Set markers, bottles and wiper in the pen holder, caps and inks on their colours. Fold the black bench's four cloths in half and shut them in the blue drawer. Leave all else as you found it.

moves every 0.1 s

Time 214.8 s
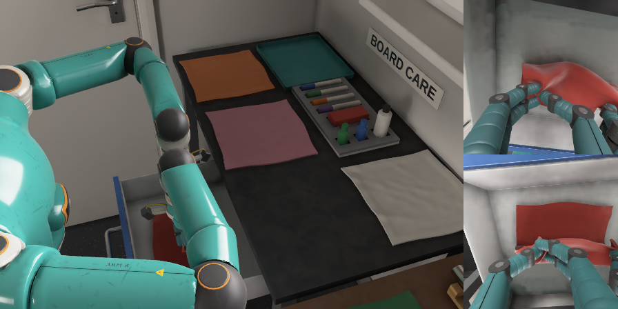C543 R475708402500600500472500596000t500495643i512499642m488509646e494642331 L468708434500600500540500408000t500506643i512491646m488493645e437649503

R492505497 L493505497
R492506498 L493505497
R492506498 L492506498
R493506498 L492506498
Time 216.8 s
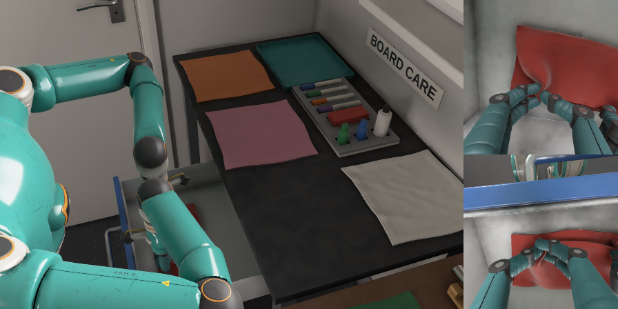C543 R462724398498600499474500597000t500495643i512499642m488509646e493654331 L456724430501600501542500409000t500506643i512491646m488493645e436659502

R497507499500500501500 L497507500
R498506499 L498506500
R499504500 L499504499
R499502500
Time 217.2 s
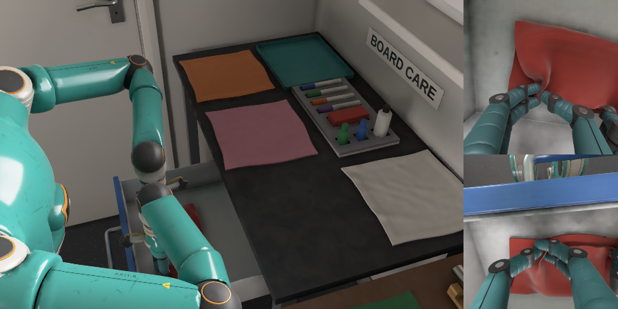C543 R461726398497600499474500597000t500495643i512499642m488509646e493656331 L455726430501600501542501409000t500506643i512491646m488493645e436660501

L500501500
hold
hold
R499501500 L499501500
R498502499 L498502500
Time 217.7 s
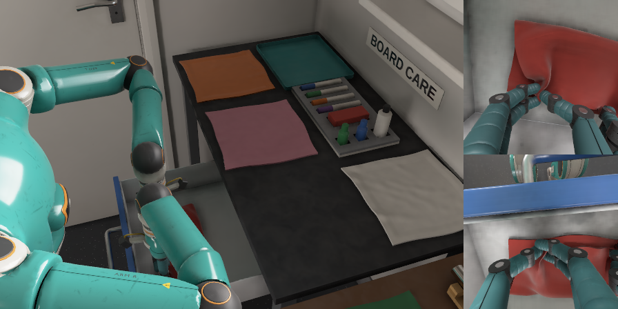C543 R460727398497600499474500597000t500495643i512499642m488509646e493656331 L454727430501600501542501409000t500506643i512491646m488493645e436661501

R498502499 L498502499
R498502499 L498502499
hold
R499501500
hold
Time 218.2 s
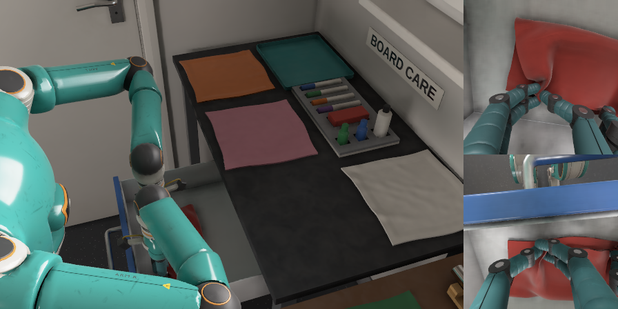C543 R460728397497600499474500597000t500495643i512499642m488509646e493657331 L454727429501600501542501409000t500506643i512491646m488493645e436661501

hold
R500500499 L499500501t500486493i500514494m500512495
Rt500511495i500498500m500487495 Lt500488494i500512495m500511496
R501500498t500501500i500506503m500496499 L499500502t500492496i500509496m500507497
Rt500491502i500513504m500503500 Lt500501500i500501499m500499500
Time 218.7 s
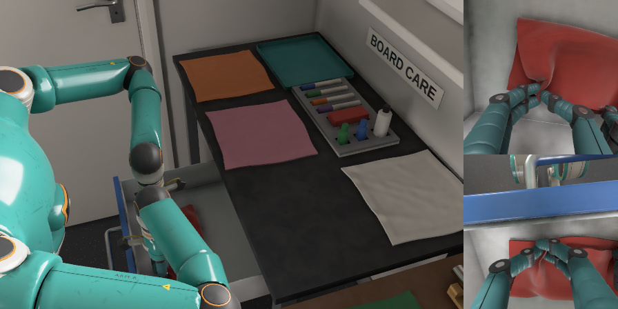C543 R460728397497600499474500597000t500494643i512501643m488510646e492656331 L453727430501600501542501409000t500507643i512491646m488493645e435661502

R500500498t500490503i500513504m500504501 L500501502t500507502i500495501m500494501
Rt500489502i500511503m500504500 L500501502t500509503i500493501m500492501
R501500499t500492502i500510502m500506501 Lt500510503i500492501m500492501
R501500498t500496500i500509501m500506500 L499500501t500507501i500495500
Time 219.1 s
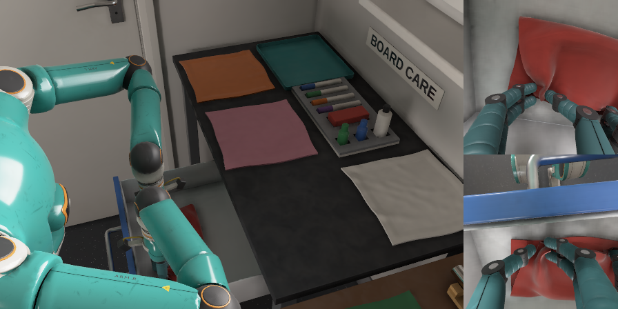C543 R460728396497600499474500597015t500483646i512515647m488515647e492656330 L453727431501600501542501409015t500516646i512485647m488485647e435661502

Rt500497500i500509501m500507500 L499500502t500505500i500496500
R500500499t500497499i500508500m500507499 Lt500505500i500497500m500497500
R500500499t500497500i500507500m500506500 L500500502t500503500i500497500m500497500
R500500498t500496500i500504500m500506500 Lt500503500i500496500m500496500
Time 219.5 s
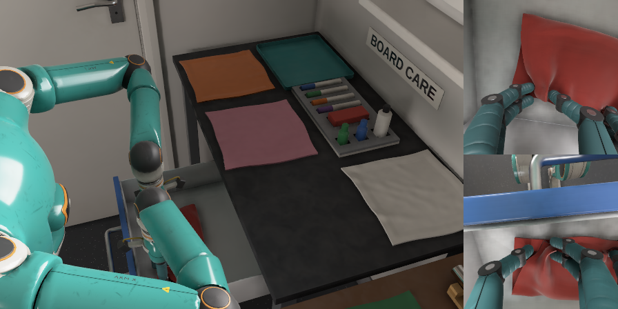C543 R460728395497600499474500597026t500480645i512523647m488522646e492656329 L453727431501600501542501409023t500521646i512481647m488481647e434661503

R501500498i500500499m500502500 L499500501
R501500498t500496500i500500499m500502500 L499500501t500503500i500496500m500496500
L499500502t500503500
R500500499t500497500i500502500m500502500 Lt500504500i500497500m500496500
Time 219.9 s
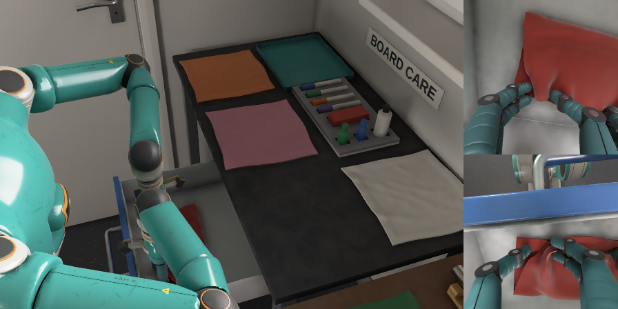C543 R460728395497600499474500597031t500476645i512524646m488525646e492656328 L453727432501600501542501409030t500524646i512477647m488477647e434661503

R501500498 L500500501i500497500
Rt500496500i500503501m500503501 L500500502t500504500i500496500m500496500
R500500498t500497500 L499500502
Rt500496500i500504500m500504500 Lt500504500i500496500m500497500
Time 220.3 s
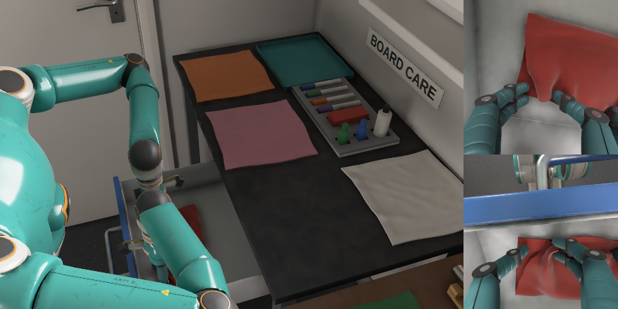C543 R461728394497600499474500597037t500472646i512526647m488527647e492656327 L452727433501600501542501409038t500528646i512473647m488473647e433661504

R500501499 L500500501m500497500
R501501499 L500500502
R501500499m500502500
hold
hold
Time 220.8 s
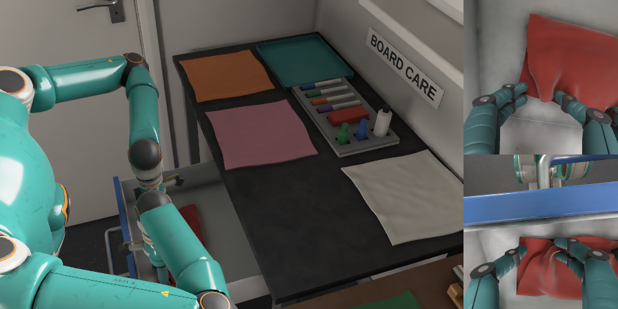C543 R461728394497600499474500597042t500470646i512529646m488530646e492656327 L452727433501600501542501409042t500530646i512471647m488471647e433660505

hold
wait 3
R500497500 L500496500
R500493500 L500493500
R501489499m500500501e501490502 L500490500
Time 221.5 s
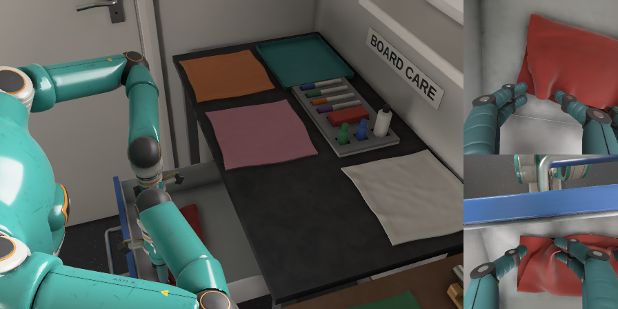C543 R461725394497600499474500597042t500470646i512529646m488530646e492655327 L452725433501600501542500409042t500530646i512471647m488471647e433660505

R501488499499500500500m500499500 L500489501
R503487500499498500500m500499500 L501487501500498500500
R504486501500495500500 L502486501500496500500
R507484502501490500500 L504484502500493500500
